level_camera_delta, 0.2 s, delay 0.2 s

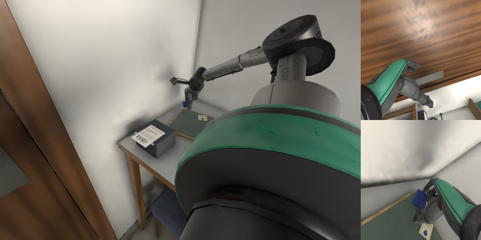R 68 398 693, 1 100 0, -10 0 99, 26, tips 16 19 106, 17 75 107, 6 45 63, -10 41 57, -21 40 52. L -376 248 -126, 28 -36 89, 94 -8 -32, 96, tips 15 12 123, 21 -106 124, 4 -106 125, -13 -107 122, -28 -104 102. Base. Head -60 33. Camera 1351, 4 58 81, 100 -8 0

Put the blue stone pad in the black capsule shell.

R505492505502505500485t501505499i501495499m500500500r500502499l500501499 L500500500 B500500500 E501500
